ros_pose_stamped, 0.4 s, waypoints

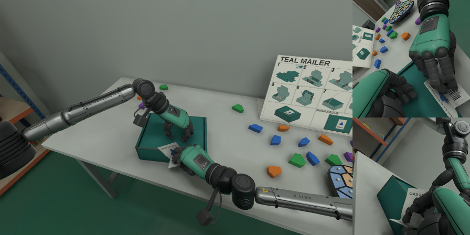R 402 50 60, 36 45 -82, 50 65 58, 4, tips 15 37 122, 23 54 124, 7 58 125, -10 42 57, -22 41 52. L 479 64 98, 5 4 -100, -1 100 4, 30, tips 15 -24 124, 21 -69 125, 4 -70 125, -13 -70 122, -27 -72 109. Base. Head 8 36. Camera 141 13 520, 72 11 -68, 14 -99 -2
right_pose: {position: {x: 0.4021, y: 0.0502, z: 0.0600}, orientation: {x: 0.308, y: 0.902, z: 0.285, w: 0.102}}
right_gripper: {position: 0.0041}
right_thumb: {thumb_x: 0.0154, thumb_y: 0.0369, thumb_z: 0.1224}
right_index: {index_x: 0.0233, index_y: 0.0536, index_z: 0.1241}
right_middle: {middle_x: 0.0069, middle_y: 0.0584, middle_z: 0.1245}
right_ring: {ring_x: -0.0098, ring_y: 0.0417, ring_z: 0.0571}
right_little: {little_x: -0.0217, little_y: 0.0411, little_z: 0.0517}
left_pose: {position: {x: 0.4790, y: 0.0642, z: 0.0983}, orientation: {x: -0.002, y: 0.999, z: 0.022, w: 0.027}}
left_gripper: {position: 0.0305}
left_thumb: {thumb_x: 0.0147, thumb_y: -0.0239, thumb_z: 0.1242}
left_index: {index_x: 0.0212, index_y: -0.0691, index_z: 0.1253}
left_middle: {middle_x: 0.0041, middle_y: -0.0697, middle_z: 0.1255}
left_ring: {ring_x: -0.0125, ring_y: -0.0699, ring_z: 0.1218}
left_little: {little_x: -0.0275, little_y: -0.0722, little_z: 0.1094}
base: {forward: 0.0000, left: 0.0000, turn_left: 0.000}
head: {pan: 0.143, tilt: 0.630}

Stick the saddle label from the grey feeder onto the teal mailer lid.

right_pose: {position: {x: 0.4037, y: 0.0492, z: 0.0606}, orientation: {x: 0.311, y: 0.900, z: 0.287, w: 0.103}}
right_gripper: {position: 0.0084}
right_thumb: {thumb_x: 0.0155, thumb_y: 0.0327, thumb_z: 0.1241}
right_index: {index_x: 0.0233, index_y: 0.0559, index_z: 0.1250}
right_middle: {middle_x: 0.0065, middle_y: 0.0573, middle_z: 0.1242}
right_ring: {ring_x: -0.0098, ring_y: 0.0416, ring_z: 0.0595}
right_little: {little_x: -0.0208, little_y: 0.0406, little_z: 0.0543}
left_pose: {position: {x: 0.4761, y: 0.0649, z: 0.0941}, orientation: {x: 0.000, y: 0.999, z: 0.027, w: 0.024}}
left_gripper: {position: 0.0319}
left_thumb: {thumb_x: 0.0148, thumb_y: -0.0238, thumb_z: 0.1243}
left_index: {index_x: 0.0221, index_y: -0.0713, index_z: 0.1259}
left_middle: {middle_x: 0.0041, middle_y: -0.0698, middle_z: 0.1254}
left_little: {little_x: -0.0275, little_y: -0.0729, little_z: 0.1094}
head: {pan: 0.141, tilt: 0.629}
